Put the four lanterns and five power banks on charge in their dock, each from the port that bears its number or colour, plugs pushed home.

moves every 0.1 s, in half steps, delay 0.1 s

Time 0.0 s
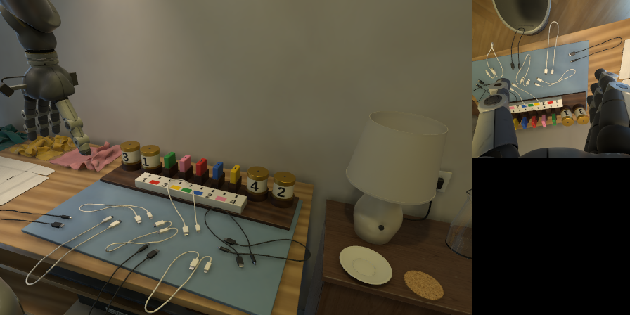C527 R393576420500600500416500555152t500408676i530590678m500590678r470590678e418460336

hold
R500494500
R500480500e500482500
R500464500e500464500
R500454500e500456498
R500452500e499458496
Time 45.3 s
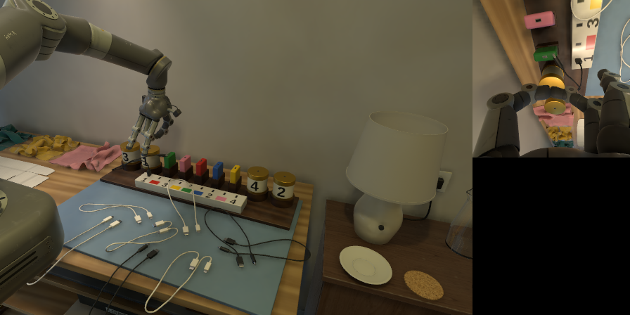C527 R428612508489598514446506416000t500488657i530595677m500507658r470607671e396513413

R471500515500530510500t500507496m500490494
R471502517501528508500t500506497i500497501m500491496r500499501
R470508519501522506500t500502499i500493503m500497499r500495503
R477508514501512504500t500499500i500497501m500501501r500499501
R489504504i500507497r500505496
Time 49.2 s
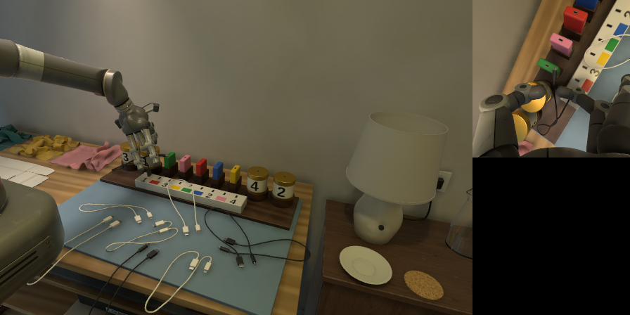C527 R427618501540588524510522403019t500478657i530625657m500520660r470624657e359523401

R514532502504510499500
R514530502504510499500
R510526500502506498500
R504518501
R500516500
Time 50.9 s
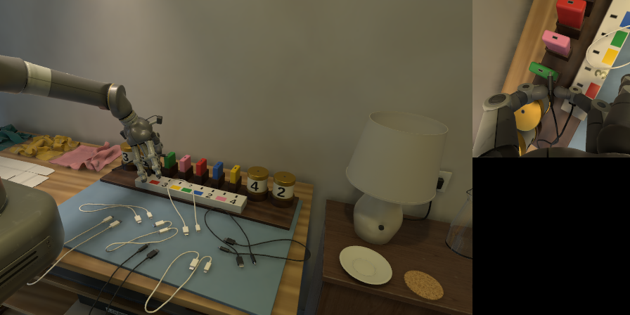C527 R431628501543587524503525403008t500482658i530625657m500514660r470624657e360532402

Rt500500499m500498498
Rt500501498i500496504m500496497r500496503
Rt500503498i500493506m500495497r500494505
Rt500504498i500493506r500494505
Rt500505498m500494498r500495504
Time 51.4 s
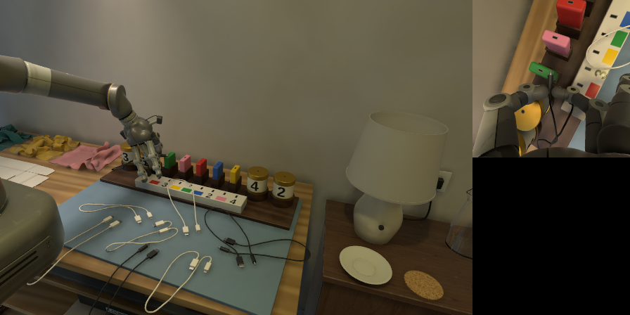C527 R431628501543587524503525403004t500483657i530622660m500510659r470621660e360532402

Ri500495504r500494505
Rt500505498i500495504m500492497r500493505
R500494500t500506497i500495504m500491495r500492505
R500484500i500496503m500490495r500492505
R500474500t500507496m500489494r500493504
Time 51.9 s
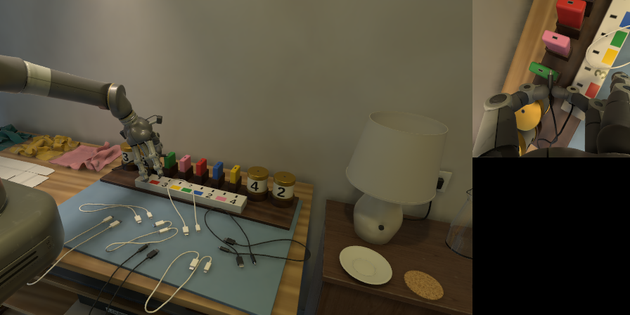C527 R431627501543587524503525403003t500484658i530614666m500510660r470611667e360531402

R500470500t500508496r500494504
R500472500i500498501m500488493r500494503
R500480500t500509495i500497502r500495503
R500488500i500496502m500486492r500495503
R500496498500502500500t500510495i500495503r500495503
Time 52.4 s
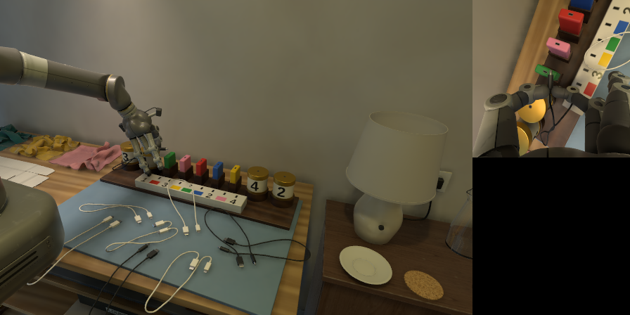C527 R431620502543587524503525403003t500484658i530610669m500511660r470602672e360527402

Rt500510494i500495503r500495502
R500500500i500494504
hold
R499500504501502506500m500485491r500499501
R496500509501508518500i500500499
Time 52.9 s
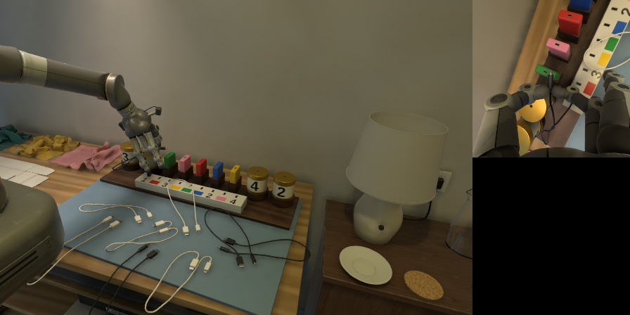C527 R430620501543587524502525403003t500484658i530602674m500511661r470596675e359527402

R496498511499512528500
R498496512498512532500i500500499
R498498510498514532500i500495502r500499500
R496498509496514532500
R496498509496514532500i500494503
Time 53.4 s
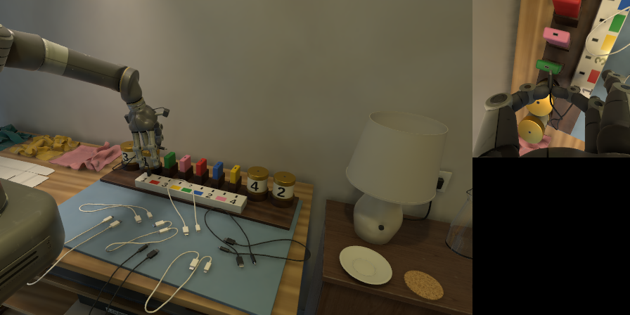C527 R429620504523595519486523404003t500484658i530600674m500511661r470595676e372520408

R498500510496514532500
R496500511494514532500
R494498513492514531500
R496508511496510524500
R501524506498504512500
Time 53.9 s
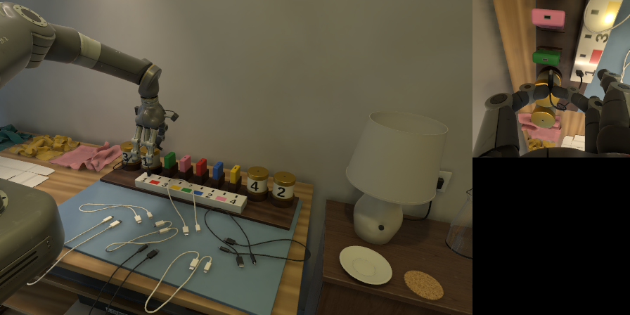C527 R427620507497599513467511406003t500484658i530594676m500511661r470594676e391517413

R502528500
R500522500
R507512495
R518504493
R524500492
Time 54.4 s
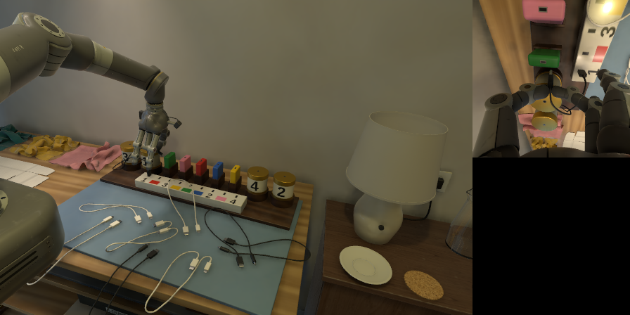C527 R427625507492599512465508407003t500484658i530594677m500511661r470594676e396521415

R526496490
R522494492
R516496493
R511500494
hold
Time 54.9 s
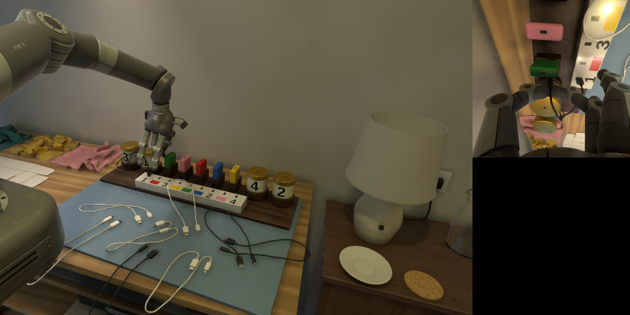C527 R433625505492599512465508407003t500484658i530594677m500511661r470594676e398520415

hold
R500498500
hold
hold
hold
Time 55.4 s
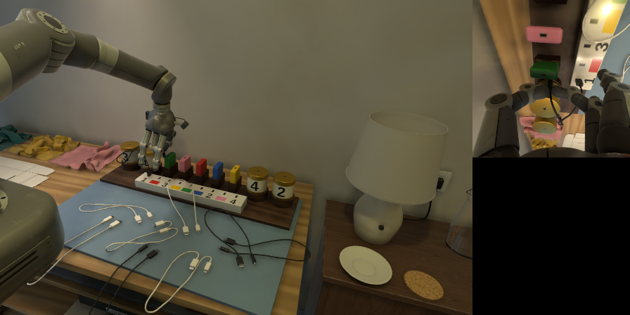C527 R434625505492599512465508407003t500484658i530594677m500511661r470594676e398520415

R500486500
R498470500
R496460501
R493458503500502500500
R487462506501512504500
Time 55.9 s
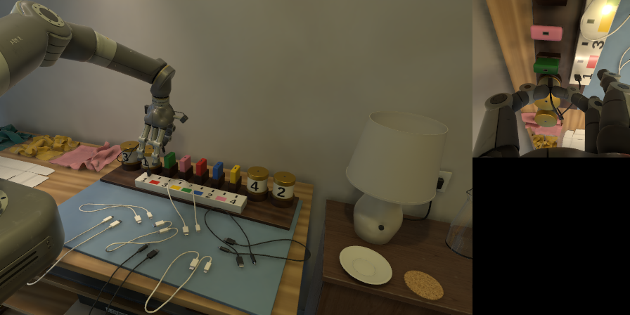C527 R433618505492599512465509407003t500484658i530594677m500511661r470594676e397516414

R482466511501524508500
R477478512501528508500
R477488514501530508500
R475496516500530510500
R475500516500530510500
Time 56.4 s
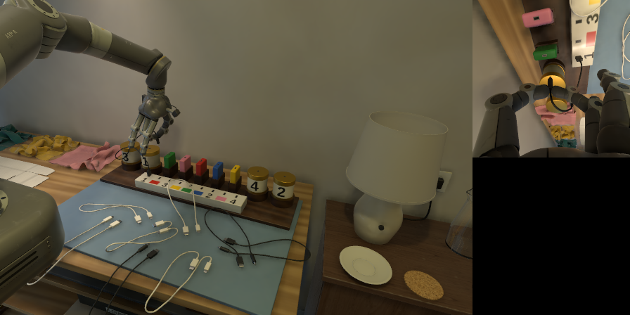C527 R427612509489598515443506418003t500484658i530594677m500511661r470594676e396512413

R475500516500530510500
R471500517500528510500
R469506517501522508500
R471512517499514504500
R482512511500506502500
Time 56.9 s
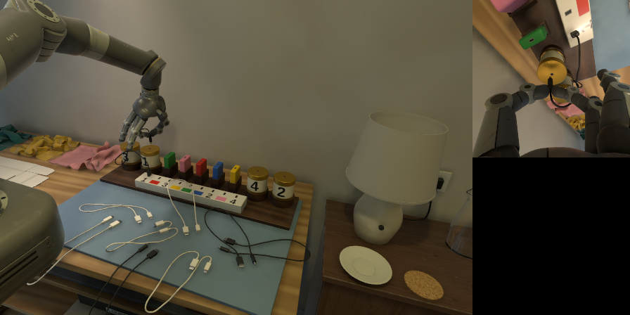C527 R419613513485597518424500435003t500484658i530594677m500511661r470594676e395514413

R495512503
R502506500
R502504500
R500504500
hold
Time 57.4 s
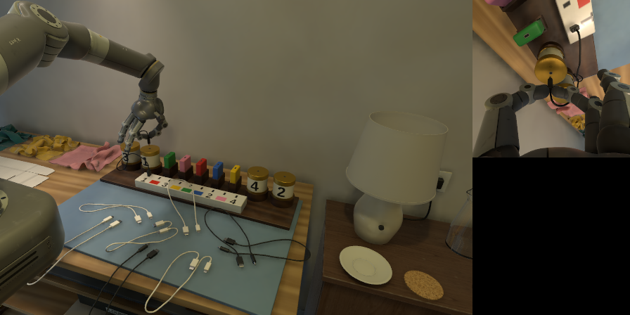C527 R418615515484597518423500436003t500484658i530594677m500511661r470594676e396516414

hold
hold
R500500500500502500500
hold
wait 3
R503502494t500514492i500501499m500479486r500501500
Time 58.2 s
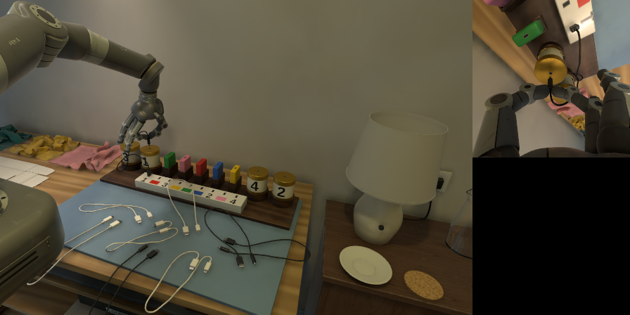C527 R418615515485597519423500437003t500484658i530594677m500511661r470594676e395517414

R503504492t500515490m500477484
R503504496m500476484
R500504498t500515490r500499500
R500504498
R500504500t500516490i500499501
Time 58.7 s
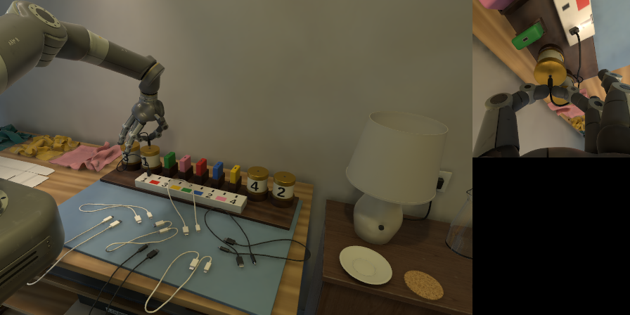C527 R418616514485597519423500437003t500485658i530595676m500511661r470595676e395516414

R500502500
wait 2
R500500500
R500502500
R500504500
hold
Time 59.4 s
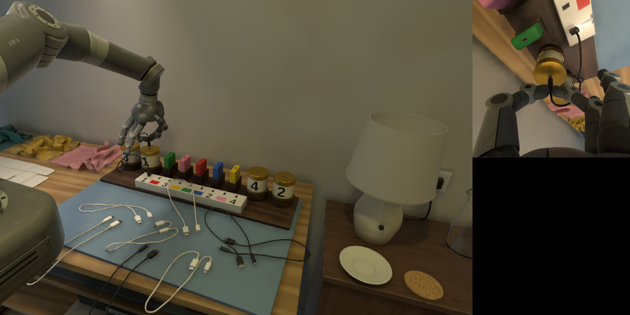C527 R418617514485597519423500437003t500485659i530594677m500511661r470594676e395517414

R500502500
R500502500
R500504500
R502504500
R502506500
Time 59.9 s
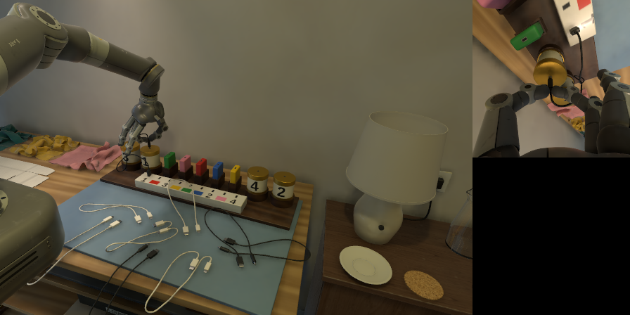C527 R418618514485597519423500437003t500485659i530594677m500511661r470594676e395517414

R502508500
hold
hold
R502510500498500498500t500518488i500501499m500472480r500501500
R502516500496500497500t500523484m500465472
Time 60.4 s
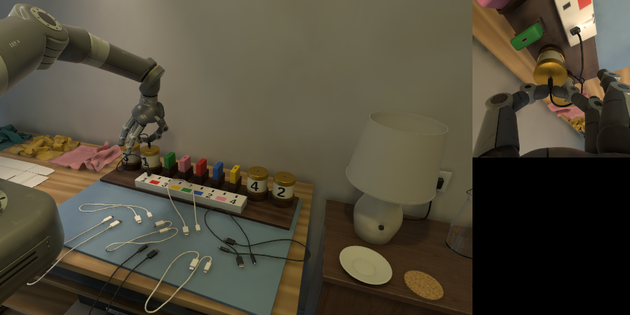C527 R418618514485597519423500437003t500485659i530594677m500511661r470594676e395518414

R500518498494500497500t500524483m500464471
R502522498
R502526498496500497500r500499500
R502528498494500497500
R500530498i500499501
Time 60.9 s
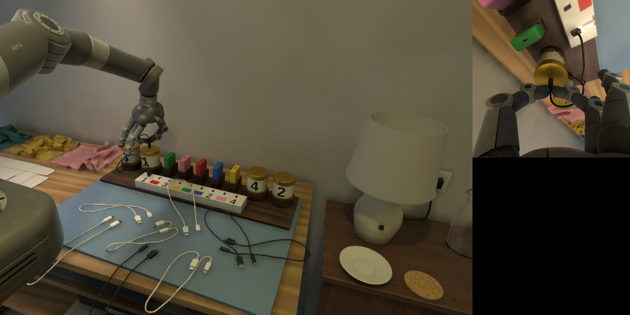C527 R418619514487598517423501436003t500485659i530595676m500511661r470595676e396520415

R500522500
hold
R500524502
R500524500
R500524498
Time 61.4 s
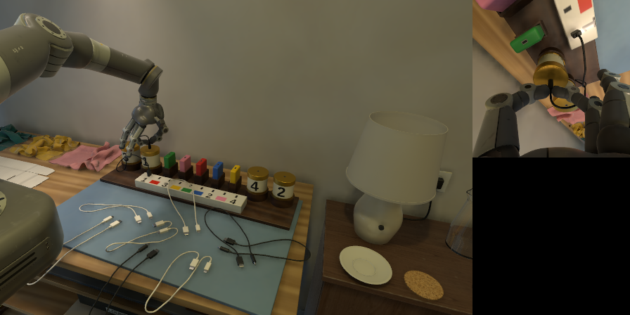C527 R418620514488598515423500436003t500485658i530594677m500511660r470594676e397522415

R502524498
R503524496
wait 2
R503518496t500521485i500503498m500467475r500503499
R500512498t500510492i500515492m500482487r500513493
R500506498t500497499i500522487m500503497r500525485
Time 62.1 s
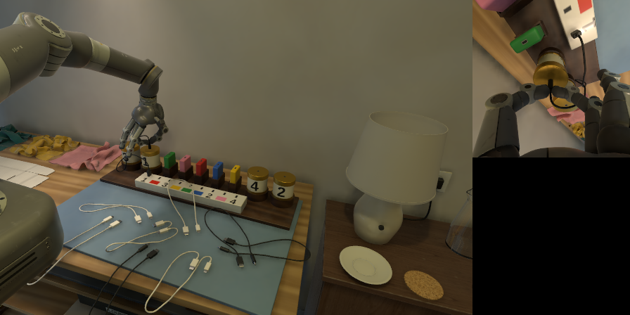C527 R418620514488598516423500436003t500485659i530595676m500511661r470595676e396522415

R502498498t500491501i500525484m500510500r500521487
R510488490t500491501i500517487m500512501r500515490
R516478480t500493500i500510492r500509492
R519474475t500497499m500504500r500506495
R518470477i500504496
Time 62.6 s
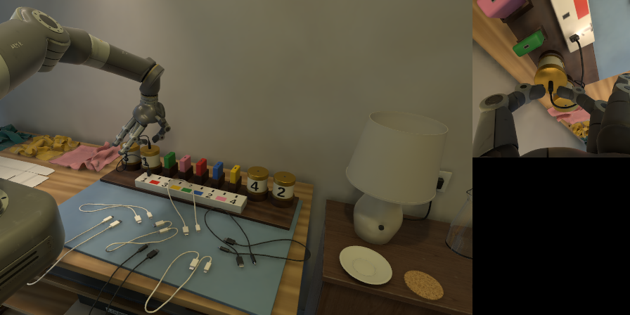C527 R420618512488598515423500436021t500477658i530622660m500521660r470621660e395518414

R513470484i500502498m500499500
R505474493
R503486496i500503497
Ri500503497
R500500500
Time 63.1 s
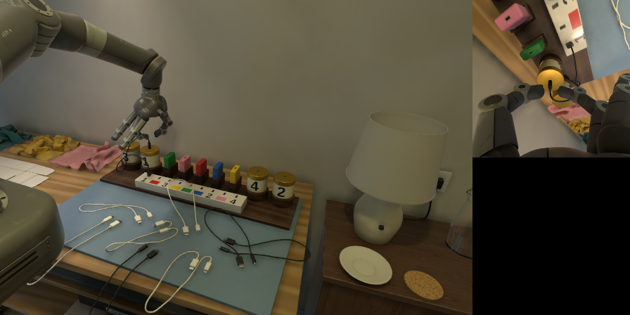C527 R423611508488598515423500436022t500476657i530623659m500521660r470625657e394511413

hold
hold
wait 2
R506486491
R512470480498500500500
R523458460494504499500
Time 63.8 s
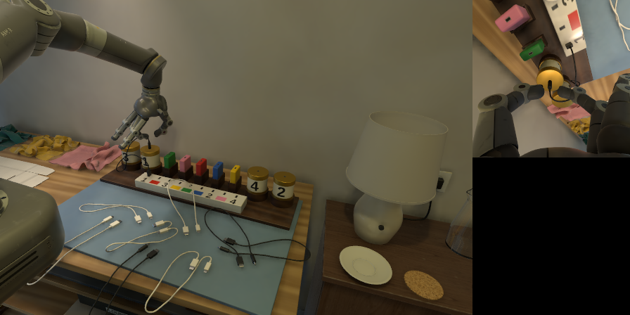C527 R424610507488598515423500436022t500476657i530623659m500521660r470625657e393510412

R533460439490506498500
R540472424484508497500
R546486413480510496500
R551498408477510494500e491484492
R551504408475512493500e492496497
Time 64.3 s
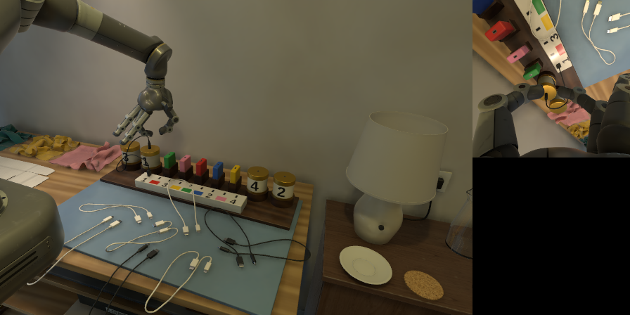C527 R433602490491599505419495442022t500476657i530623659m500521660r470625657e391498408

R551506408473514493500
R551506408473514493500
R551506408471514491500
R551508408472514489500
R551510410472514489500
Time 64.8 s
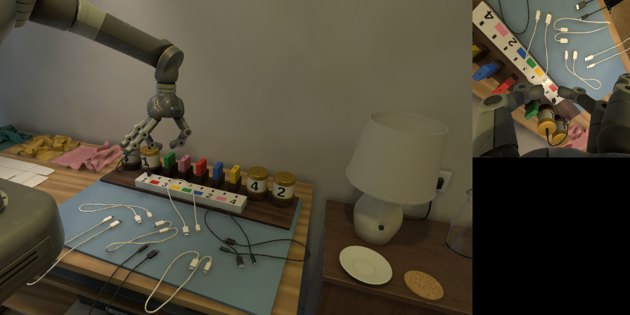C527 R448603464496598482412489454022t500476657i530623659m500521660r470625657e390497407

R550516411473512489500
R547536417473512489500
R539558428476512488500
R527582450478510488500
R515598472479508490500
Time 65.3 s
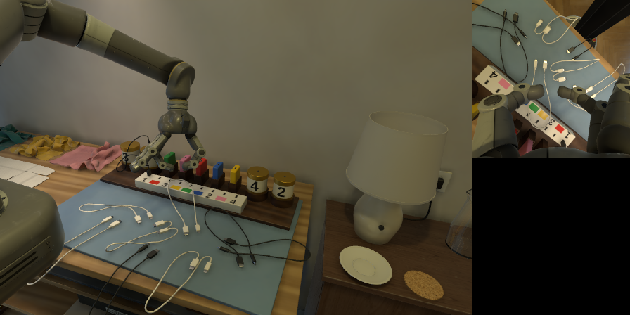C527 R461611440503591459406489468022t500476657i530623659m500521660r470625657e391505410

R509602485483508491500
R506600491489506492500
R503582494495502495500
R501564496
R500542498
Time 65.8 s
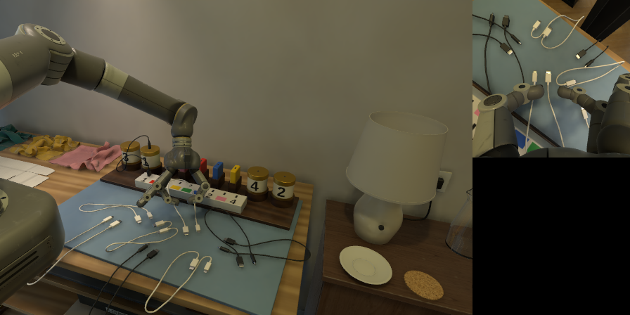C527 R464637435507584446403492476022t500476657i530622659m500521660r470625657e396528415

R500524498
R500508500
hold
hold
hold
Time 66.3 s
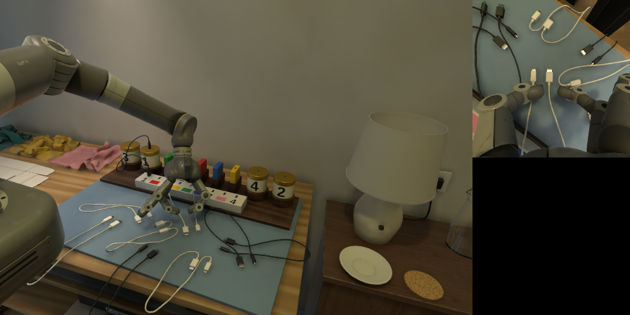C527 R464643434507585447403492475022t500476657i530622659m500521660r470625657e397532416

hold
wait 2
R501512494500496500500
R502526486500490500500
R503532482500488500500
R502530486500486500500
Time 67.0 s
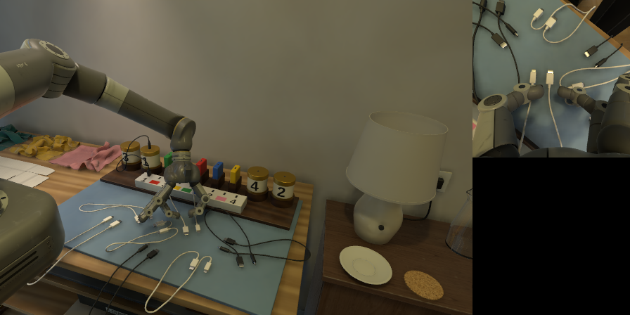C527 R464647433509585447405492471022t500476657i530622659m500521660r470625657e395534415

R502526490
R501520496500496500500
R500516498
R500514498
R500508500
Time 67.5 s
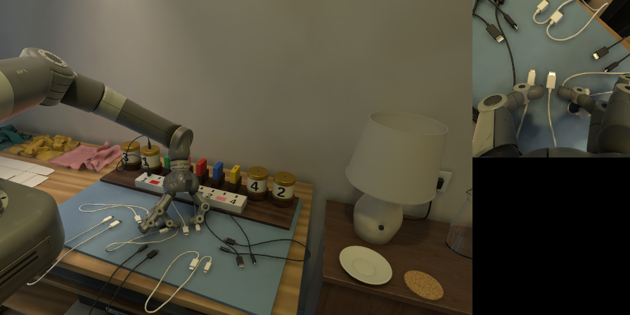C527 R464653431512584448407492465022t500476657i530622659m500521660r470625657e394538415

Rt500500501
hold
hold
Rt500500502
Rt500504501i500502498m500495500
hold
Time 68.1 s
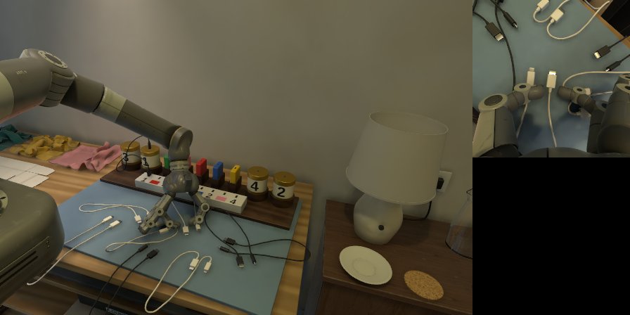C527 R464654431513585448407493465021t500477657i530622659m500521660r470625657e394539415

Rt500505500m500495500
Rt500504500m500495500
Rt500503500m500495500
Rt500503500m500495500
Rt500501499m500496498r500499501
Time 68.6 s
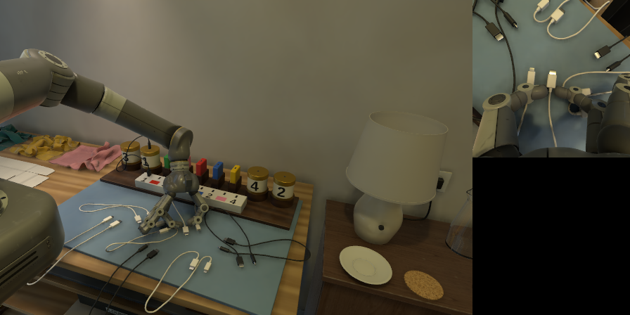C527 R465654431513585448407492465010t500482658i530621660m500515661r470625657e394539415

Rt500505497i500499500m500490494r500495504
Rt500509495i500496504m500485491r500493506
Ri500493506m500484491r500493506
Ri500493505r500492506
Rt500510495i500493505r500492506
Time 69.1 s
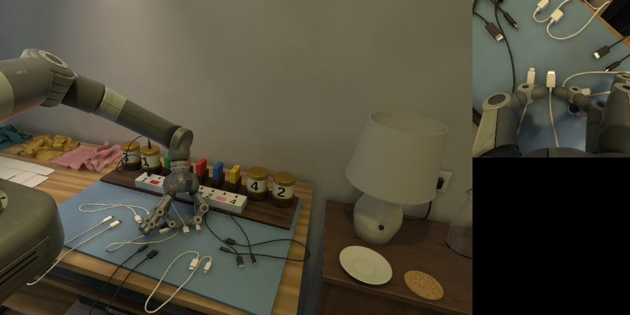C527 R464654431512585448407492465009t500481658i530616664m500514661r470623659e394539415

Ri500494504r500492506
Ri500493504r500492506
hold
R500498498i500494503
R500486498i500494503r500492506
